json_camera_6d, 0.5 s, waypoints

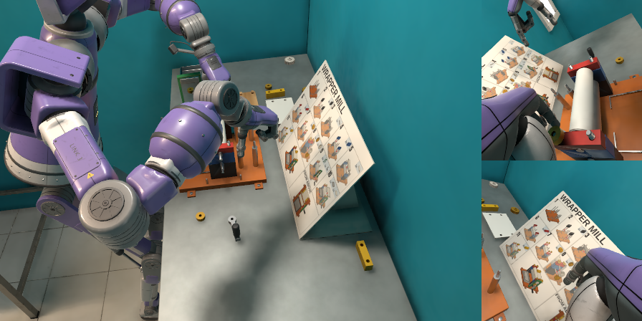R 44 -42 945, 7 70 71, 81 -46 36, 61, tips 15 -6 125, 15 99 126, 6 43 74, -10 40 66. L -72 -186 1203, 8 70 71, -58 -55 60, 42, tips 15 -9 124, 13 -90 125, 6 -43 74, -10 -41 66. Base. Camera 878, -7 -70 -71
{"right": {"position": [0.044, -0.042, 0.945], "rotation": [-0.576, -0.554, 0.601, 0.814, -0.456, 0.360], "gripper": 0.061, "thumb": [0.015, -0.006, 0.125], "index": [0.015, 0.099, 0.126], "middle": [0.006, 0.043, 0.074], "ring": [-0.010, 0.040, 0.066]}, "left": {"position": [-0.072, -0.186, 1.203], "rotation": [-0.812, 0.460, -0.359, -0.578, -0.551, 0.601], "gripper": 0.042, "thumb": [0.015, -0.009, 0.124], "index": [0.013, -0.090, 0.125], "middle": [0.006, -0.043, 0.074], "ring": [-0.010, -0.041, 0.066]}, "base": [0.000, 0.000, 0.000]}

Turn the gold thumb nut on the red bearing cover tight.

{"right": {"position": [0.043, -0.043, 0.945], "rotation": [-0.576, -0.554, 0.601, 0.814, -0.457, 0.360], "gripper": 0.061, "thumb": [0.015, -0.005, 0.125], "index": [0.015, 0.099, 0.126], "middle": [0.006, 0.043, 0.074], "ring": [-0.010, 0.040, 0.066]}, "left": {"position": [-0.073, -0.207, 1.224], "rotation": [-0.815, 0.456, -0.358, -0.575, -0.554, 0.602], "gripper": 0.038, "thumb": [0.015, -0.010, 0.124], "index": [0.016, -0.081, 0.126], "middle": [0.006, -0.043, 0.074], "ring": [-0.009, -0.040, 0.065]}, "base": [0.000, 0.000, 0.000]}
